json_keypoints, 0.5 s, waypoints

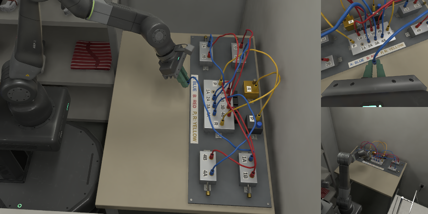R 629 19 917, 46 -14 -88, -28 -96 0, 11. Base. Camera 584 -811 1948, -3 57 -82, 100 5 0
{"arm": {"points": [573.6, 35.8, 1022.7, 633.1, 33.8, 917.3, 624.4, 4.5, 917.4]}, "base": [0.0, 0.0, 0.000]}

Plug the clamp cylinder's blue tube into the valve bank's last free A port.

{"arm": {"points": [636.7, 81.6, 977.6, 718.9, 61.4, 892.0, 712.0, 42.6, 892.1]}, "base": [0.0, -0.1, 0.000]}
